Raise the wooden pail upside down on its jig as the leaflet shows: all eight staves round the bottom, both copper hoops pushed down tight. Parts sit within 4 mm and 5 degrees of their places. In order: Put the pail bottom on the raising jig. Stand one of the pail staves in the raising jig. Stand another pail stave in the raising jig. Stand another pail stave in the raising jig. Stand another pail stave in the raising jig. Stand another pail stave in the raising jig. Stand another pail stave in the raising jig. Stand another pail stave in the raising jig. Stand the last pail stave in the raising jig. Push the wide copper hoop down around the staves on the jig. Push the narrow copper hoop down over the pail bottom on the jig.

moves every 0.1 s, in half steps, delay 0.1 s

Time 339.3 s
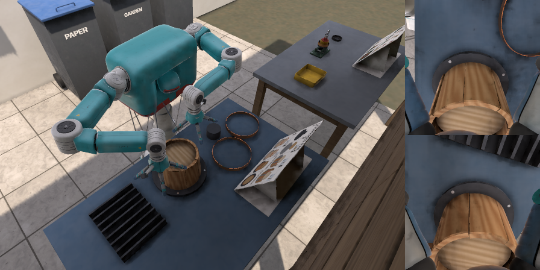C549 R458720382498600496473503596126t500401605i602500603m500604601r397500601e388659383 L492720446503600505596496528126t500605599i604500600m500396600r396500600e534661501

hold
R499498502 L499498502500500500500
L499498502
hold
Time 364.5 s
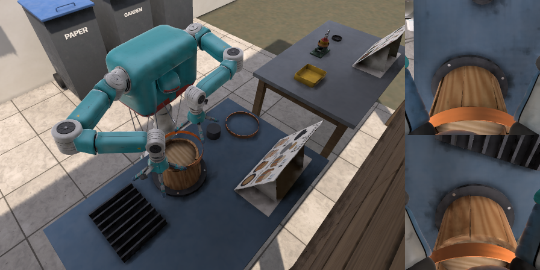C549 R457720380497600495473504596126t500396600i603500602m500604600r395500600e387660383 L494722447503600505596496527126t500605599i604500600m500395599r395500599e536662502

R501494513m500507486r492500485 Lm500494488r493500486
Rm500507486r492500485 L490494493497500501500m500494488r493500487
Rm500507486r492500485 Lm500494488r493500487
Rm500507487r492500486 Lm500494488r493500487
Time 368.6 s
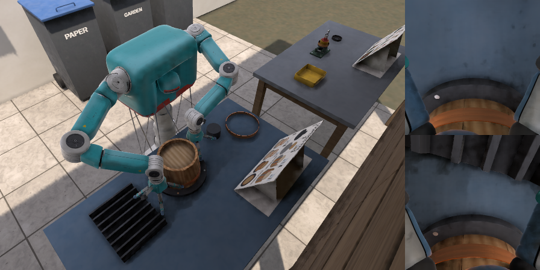C549 R454752377498600496473503596126t500395599i604500600m500605599r395500599e388673382 L493753449502600504596497527126t500605599i604500600m500395599r395500599e535679503

R496460494m500501499r499500498 L505460509m500499499r499500499
R498440499r499500499 L517452516
R500416500m500501499 L537444536m500499499r499500499
R502400501r499500498 L566458559500502500500
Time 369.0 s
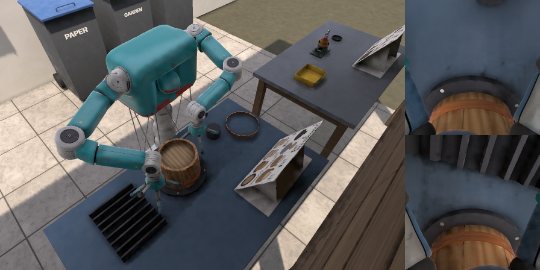C549 R454739376498600496473503596126t500395599i604500600m500604601r396500601e386666383 L498743454502600504596496527126t500605599i604500600m500396601r396500601e541673506

R505394504r499500498 L588482578500504500500
R518396519 L600496590
R538404538500502500500 L600498590502504501500
R560430561e562492488 L602498591
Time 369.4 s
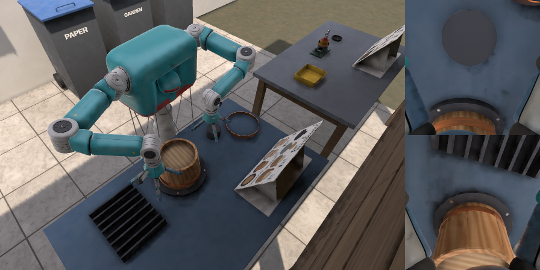C549 R458718380498600495473504596126t500395599i604500600m500604600r398500602e387659383 L518741471502600504597497524126t500605599i604500600m500396600r396500600e559670526

R580460581500504500500e588508484 L602500591501504498500
R591482592e610516487 L602498591501504498500
R592494595500502500500e618520495 L600498590
R593498596500504500500e625520505 L600498590502504501500
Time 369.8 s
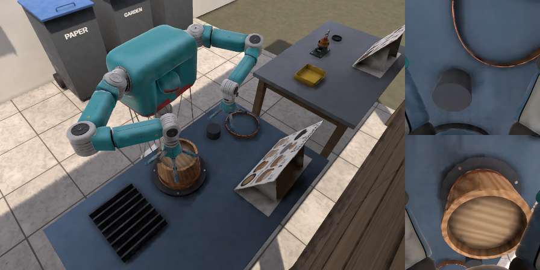C549 R476713399497600496475504597126t500395599i604500600m500604600r398500603e409662380 L541741491503600504597496522126t500605599i604500600m500396600r396500600e569666551

R593498596e626518516 L599498592
R593498596500504500500e624514526 L600500590501502498500
R593498597e621510538 L598506589501502498500e498486600
R591498597498502499500 L592518584500504500500
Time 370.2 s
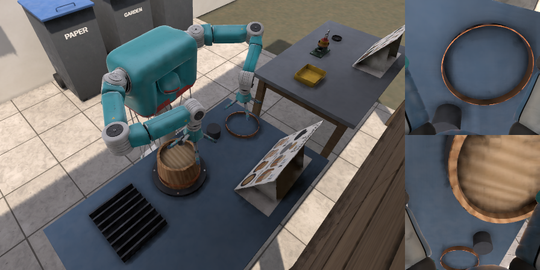C549 R497713419496600496478503598126t500395599i604500600m500604600r398500603e436665386 L563743510503600505598497520126t500605599i604500600m500396600r396500600e571663575

R592496595499504497500 L587528575
R590506594 L574544570
R589510591501502498500 L565544557
R581528584498502499500 L547538542
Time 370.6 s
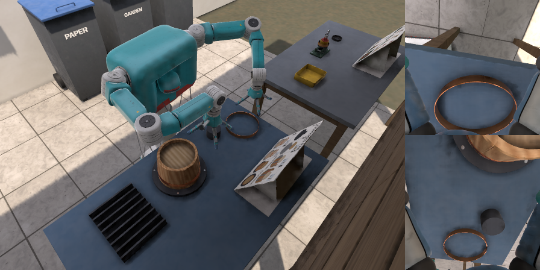C549 R517714440496600496480503598126t500395599i604500600m500604600r398500603e460666401 L580751524502600504598497519126t500605599i604500600m500396600r396500600e569665587

R568550574 L529526528501500498500
R553572558 L513512515
R540586544e534542552
R531592533e524546545 L500496500
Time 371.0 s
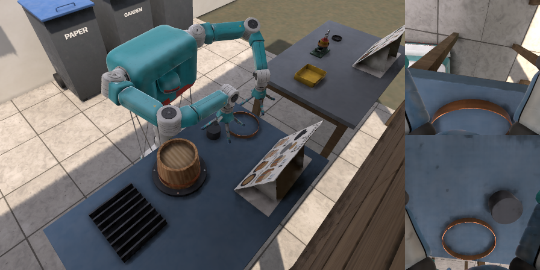C549 R530729453496600496481504598126t500395599i604500600m500604600r398500603e472674416 L584755528503600504598496519126t500605599i604500600m500396600r396500600e568667588

R527592529e521550546
R525590528e515548546
R523582528
R517564521499500497500
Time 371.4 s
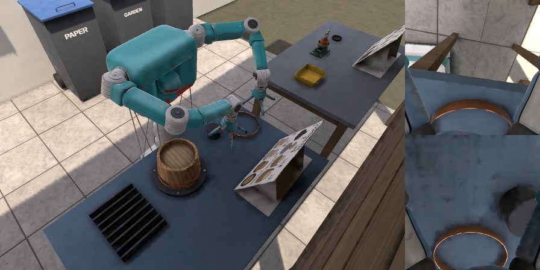C549 R536749459496600496481503598126t500395599i604500600m500604600r398500603e476684426 L584755528503600504598496519126t500605599i604500600m500396600r396500600e568667588

R511540514
R506520507
hold
hold
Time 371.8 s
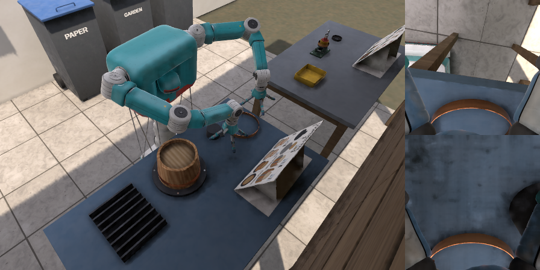C549 R538755461497600496481504598126t500395599i604500600m500604600r398500603e477687430 L584755528503600504598496519126t500605599i604500600m500396600r396500600e568667588

hold
R498504499 L495512498
R499514497 L490526493
R499526497 L490536493
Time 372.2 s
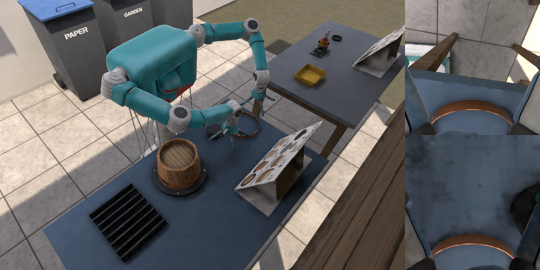C549 R538757460497600496481504598126t500395599i604500600m500604600r398500603e477688431 L583758527503600504598496518126t500605599i604500600m500396600r396500600e569668587

R499534502 L491538490
R508530517 L482530477
R516518529 L472518464
R513506521 L481508474e504506476
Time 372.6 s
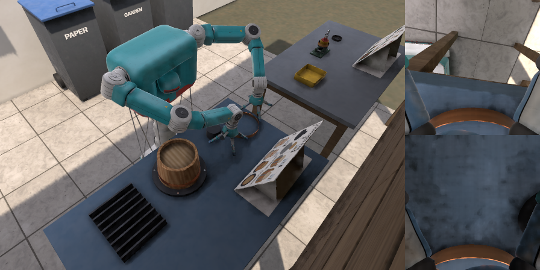C549 R540763463497600495482504598126t500395599i604500600m500604600r398500603e478692437 L579765522503600505598496518126t500605599i604500600m500396600r396500600e569674582

R504500511 L491500490
Rr496500495
R502498510r495500494
R502496510m500502498r494500493 L493496490m500498498r498500498
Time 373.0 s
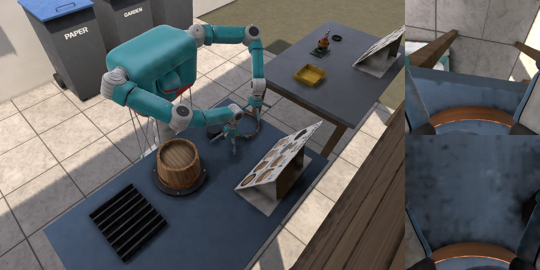C549 R540764463497600496482504598126t500395599i604500600m500604600r398500603e478692437 L579765522503600504598497519126t500605599i604500600m500396600r396500600e570673581

R502486510m500502497r494500492 L493486490m500498497r498500497
R503470512r494500492 L491470490
R503446512m500503496r494500492 L491446490m500497496r497500496
R503424512m500504495r493500491 L491426492
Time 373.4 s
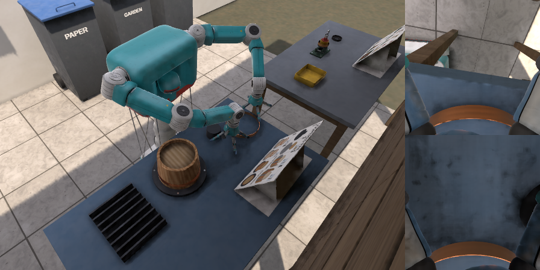C549 R540759463496600495482504598126t500395599i604500600m500603602r397500602e478689436 L579760522503600505598496519126t500605599i604500600m500397601r396500601e569670583

R503408512m500505493r493500490 L491410492m500496494r496500495
R503400512r493500490e509444484 L491402490
R500396511m500506493r493500490e507440484 L488398488m500495494r496500495
R493398506m500506492r493500490 L481400483m500495493r496500494
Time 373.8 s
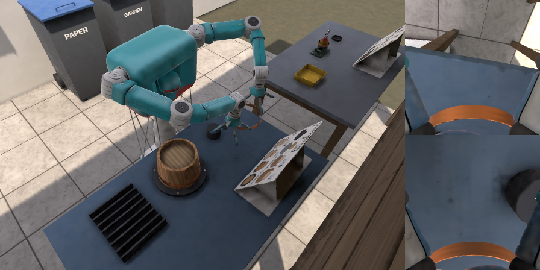C549 R540739462496600495482504598126t500395599i604500600m500603602r396500601e479679431 L579741522504600505598496520126t500605599i604500600m500397601r396500600e568660587

R478406490503500499500m500506491r493500489 L466406468
R465416476r492500489 L451416452m500495493
R449432462m500506491r492500489 L435434439m500495492r496500493e506472450
R439448454m500507490 L426452430
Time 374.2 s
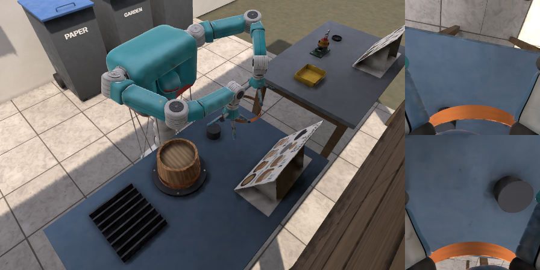C549 R532723455497600495482504598126t500395599i604500600m500603601r396500601e474671418 L572724515504600505598496520126t500605599i604500600m500396601r396500600e568653583

R433464449m500508489r492500488 L419466425r495500493
R432476446r491500487 L416476422m500494491
R430484445m500508488r491500486e435490430 L415486421r495500492
R430488445m500508488 L415492421m500493490
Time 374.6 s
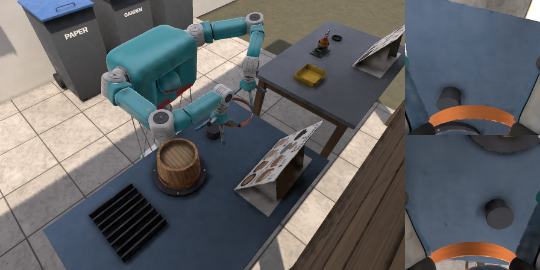C549 R517719441497600495482504598126t500395599i604500600m500604601r396500600e460669401 L556720500504600505598496519126t500605599i604500600m500396601r396500600e570653568

R430492445m500508487 L415494421r495500492e493500401
R430494445 L415494419e486496398
R430494445503500499500m500508487r491500486 L414496418m500493490r494500492
R428494444m500508487 L413496420m500493489r494500491
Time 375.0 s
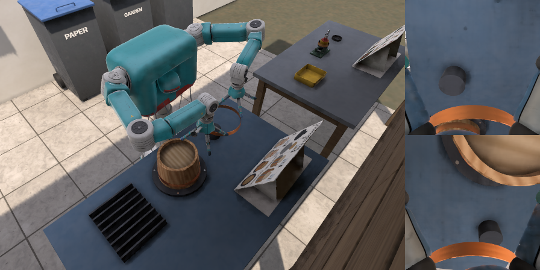C549 R500719426496600495482504598126t500395599i604500600m500604601r396500600e442669389 L540721486504600505598495519126t500605599i604500600m500396600r396500600e568653548

R431492443m500509486 L415494421
R430494445m500509486r491500486 L415494421m500493489
R430496445m500509485r491500485 L413494420r494500490
R428496444r491500485 L413494420m500493489
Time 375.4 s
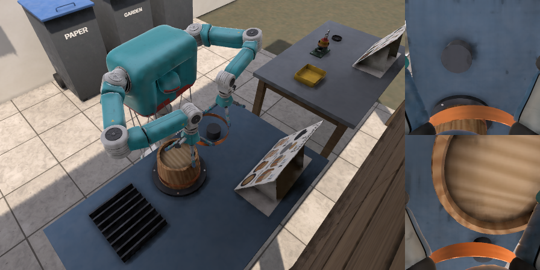C549 R484719411497600495482504598126t500395599i604500600m500604600r396500600e422667382 L524721471504600506598495519126t500605599i604500600m500396600r395500600e560654529

R430494445m500509485 L415494421497500501500
R430494445m500509485r491500485 L415494421m500493488
R431494443m500509484r491500484 L415494421r494500490
R432496446503498499500m500509484r491500484 L416496422497500501500r494500490
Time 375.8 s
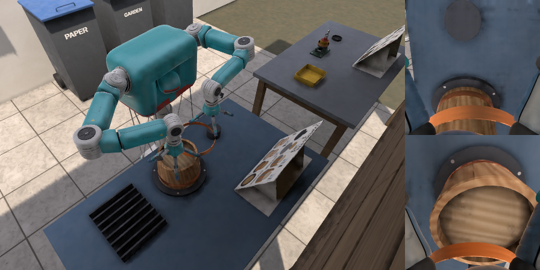C549 R468720396497600495482505598126t500395599i604500600m500604600r396500600e401664380 L508721456503600505598496518126t500605599i604500600m500396600r395500599e547656512

R439496454m500509484r491500484 L424496429m500492488r494500490
R449496462m500509484r491500484 L432494440r494500490
R465496476m500509483r491500483 L448492453m500492487r494500489
R480494491m500509483r491500483 L464494469m500492487
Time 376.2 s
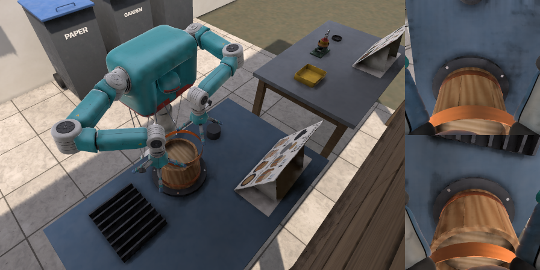C549 R456720385497600495482504598126t500395599i604500600m500604600r396500600e387660383 L496721445503600505598496518126t500605599i604500600m500395600r395500599e535657502

R494494504m500509483r490500483 L478494481m500492487
Rm500510483r490500483 L488494488m500492487r493500489
Rm500510482r490500482 Lm500492487r493500489
Rm500510482r490500483 Lm500492487
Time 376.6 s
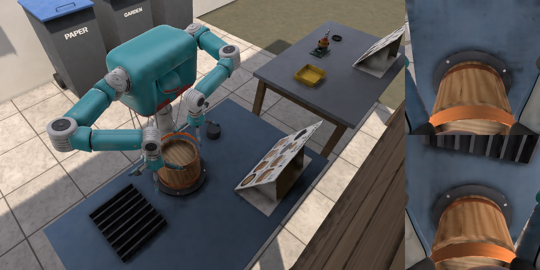C549 R455720384497600495482504598126t500395599i604500600m500604600r396500600e385659384 L494722443503600505598496518126t500605599i604500600m500395600r395500599e533657500

R507496514m500510482r490500482 L491496492m500492486r493500488
R504504511m500510482r490500482 L489504491m500492486r493500488
R500514509m500510482r490500482 L488512488m500492486r493500488
R500518509m500510482r490500481 L490516489m500492486r493500488
R502516510m500510482r490500481 L491514492m500492486r493500488
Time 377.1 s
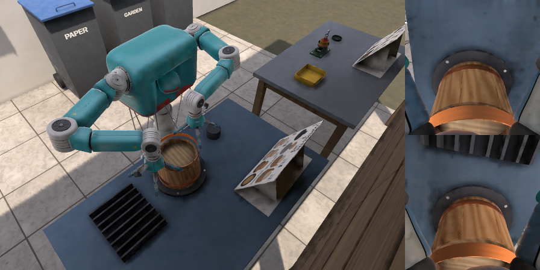C549 R454722383497600495482504598126t500395599i604500600m500604600r395500600e384660384 L494724442503600505598496518126t500605599i604500600m500395599r395500599e532659500

R503514512m500510482r490500481 L492514494m500492486r493500488
R505516513m500510483r490500482 L492514494m500492486r493500488
R505524513m500510483r490500482 L492522494m500492485r493500487
R505532513m500510483r490500482 L494530493m500492485r493500487
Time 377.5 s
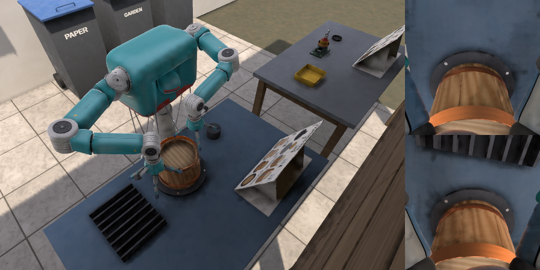C549 R454727383497600495482504598126t500395599i604500600m500604600r395500600e385662383 L494728442503600505598496518126t500605599i604500600m500395599r395500599e532662499

R505530513m500510483r490500482 L494530493m500492485r493500487
R505526513m500509483r490500482 L494524493m500492485r493500487
R505520513m500509483r490500482 L492520494m500492485r493500487
R503518512m500509483r490500482 L492516492m500492485r493500487
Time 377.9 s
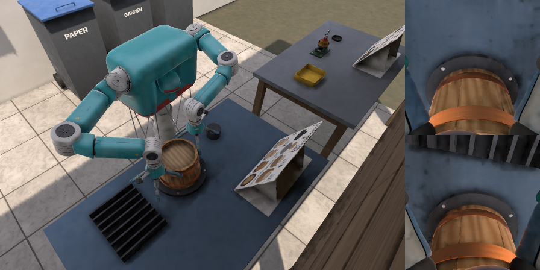C549 R454734383497600495482504598126t500395599i604500600m500604600r395500600e386665383 L494735442503600505598496518126t500605599i604500600m500395599r395500599e531666499

R503516512m500509483r490500482 L492516492m500492484r493500486
R504514511m500509482r490500482 L492514492m500492484r493500486
R504512511m500509483r491500482 L492512492m500492485r493500487
Rm500509484r491500483 Lm500492485r493500487
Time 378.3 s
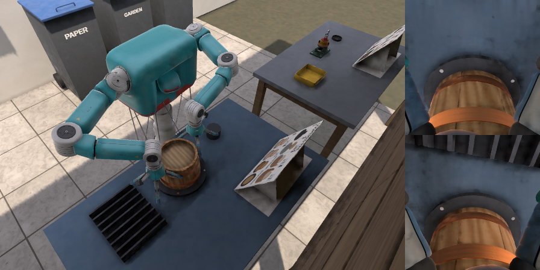C549 R454736383498600496482503598126t500395599i604500600m500605599r395500599e385666383 L494738442502600502598498518126t500605599i604500600m500395599r395500599e532667500

Rm500509484r491500483 Lm500492485r493500487
Rm500509484r491500483 Lm500492485r493500487
Rm500509484r491500483 L494506493m500492485r493500487
R500496504m500509484r491500483 L498498499m500492485r493500487
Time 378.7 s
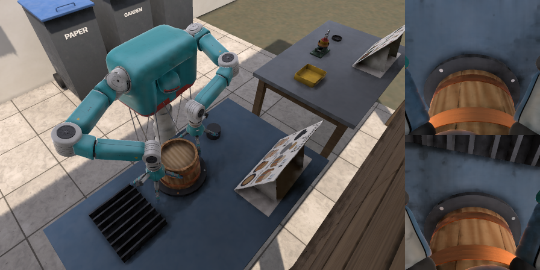C549 R454737383499600497482503598126t500395599i604500600m500605599r395500599e385666383 L494738442501600501598499518126t500605599i604500600m500395599r395500599e533667500

R495486498m500508484r491500483 L503488508m500492485r493500487
R488476488m500509484r491500483 L509478515m500492485r493500487
R482468481m500507488r491500484 L512470523m500492485r493500487
R480470480m500502497r497500496 L510470526m500497495r497500496
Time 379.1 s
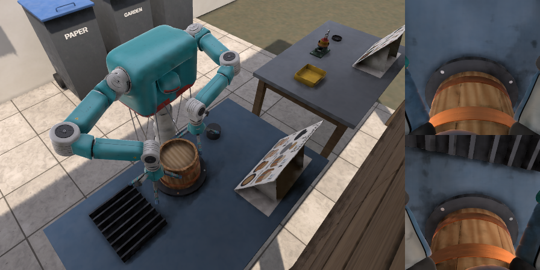C549 R452733380498600496481503598126t500395599i604500600m500605599r395500599e383663384 L495734445502600503598497518126t500605599i604500600m500395599r395500599e535664501

R478474481m500501499r499500499 L511470529m500499499r499500499
R467466475r499500499 L513462541r499500499
R457452468m500501499 L515450555m500499499r499500499
R449444462r498500498 L518442564
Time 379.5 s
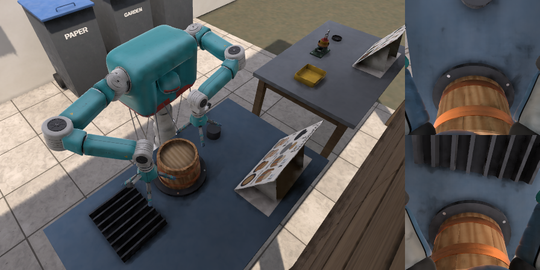C549 R446726375497600496481504598126t500395599i604500600m500604601r396500601e377657386 L498726454503600504598496518126t500605599i604500600m500396601r396500601e542658507

R446444459 L519440567
R448446460 L519444565
R454450465 L517448560
R466462474 L513460545
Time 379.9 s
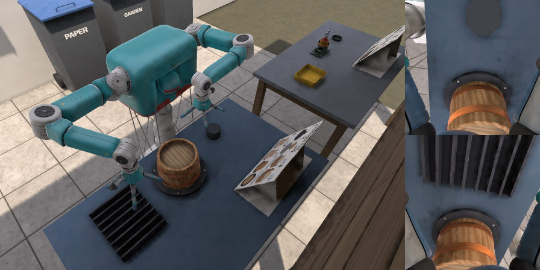C549 R435715366497600496481504598126t500395599i604500600m500604600r396500600e369649392 L503715468503600504598496519126t500605599i604500600m500396600r396500600e551650517

R478474481 L507474529
R489488491 L503486512
L500494504
hold
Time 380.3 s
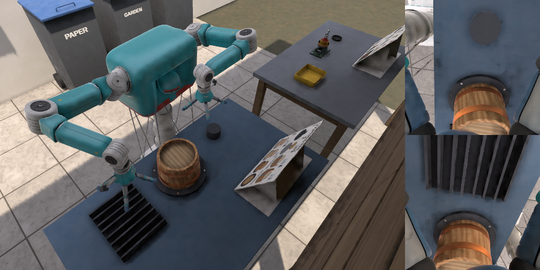C549 R432711364497600496481504598126t500395599i604500600m500604600r396500600e367648393 L504711471503600504598496519126t500605599i604500600m500396600r396500600e553648520

hold
hold
hold
hold
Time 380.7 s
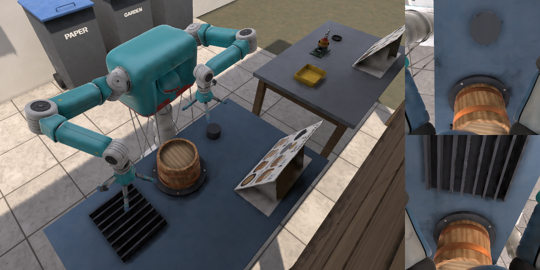C549 R432712364497600495481504598126t500395599i604500600m500604600r396500600e367648393 L504711471503600504598496519126t500605599i604500600m500396600r396500600e553648520

hold
hold
hold
hold
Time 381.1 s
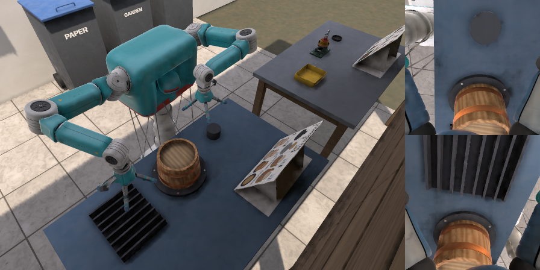C549 R432712364497600495481504598126t500395599i604500600m500604600r396500600e367648393 L504711471503600504598496519126t500605599i604500600m500396600r396500600e553648520

done
